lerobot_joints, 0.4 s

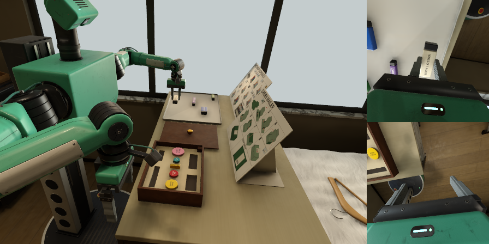R joints 104 82 -88 128 -79 101 -138, 405 -393 1033, 0 0 -100, 9 -100 0, 110. L joints 111 106 -113 125 -97 91 -65, 341 537 900, 0 0 -100, -99 -10 0, 31. Torso joints 586. Base. Camera 608 -749 1469, -14 86 -49, 98 19 4
{"right_j1.pos": 104.3, "right_j2.pos": 82.4, "right_j3.pos": -88.0, "right_j4.pos": 128.0, "right_j5.pos": -78.5, "right_j6.pos": 101.2, "right_j7.pos": -138.5, "right_grip.pos": 100, "left_j1.pos": 111.2, "left_j2.pos": 106.4, "left_j3.pos": -113.1, "left_j4.pos": 124.5, "left_j5.pos": -96.6, "left_j6.pos": 91.3, "left_j7.pos": -64.8, "left_grip.pos": 28, "t1.pos": 585.5, "forward.pos": 0.0, "left.pos": 0.0, "turn_left.pos": 0.0}

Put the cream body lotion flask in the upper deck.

{"right_j1.pos": 104.2, "right_j2.pos": 82.5, "right_j3.pos": -88.0, "right_j4.pos": 128.1, "right_j5.pos": -78.6, "right_j6.pos": 101.1, "right_j7.pos": -138.5, "right_grip.pos": 100, "left_j1.pos": 110.1, "left_j2.pos": 93.4, "left_j3.pos": -114.6, "left_j4.pos": 130.6, "left_j5.pos": -94.0, "left_j6.pos": 87.2, "left_j7.pos": -46.8, "left_grip.pos": 23, "t1.pos": 586.4, "forward.pos": 0.0, "left.pos": 0.0, "turn_left.pos": 0.0}
